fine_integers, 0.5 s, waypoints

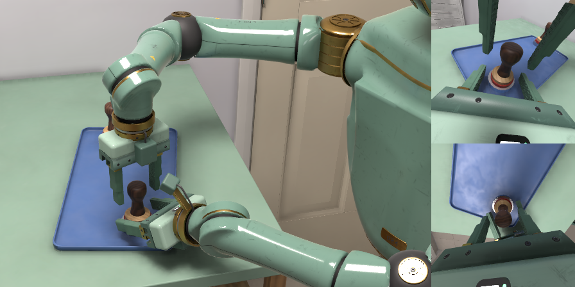R 549 -267 86, -1 0 -100, -100 -2 1, 62. L 548 -261 35, 19 -91 -36, -98 -21 1, 72. Base. Camera 1018 554 775, -52 -67 -53, -80 60 3
54905,-26739,8635,22466,-21920,-100,6215,54772,-26055,3495,16621,-13337,11262,7229,0,0,0

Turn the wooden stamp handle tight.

54905,-26739,15435,22413,-21974,-89,6215,53390,-20540,7895,16636,-13352,11305,7229,35,11,0
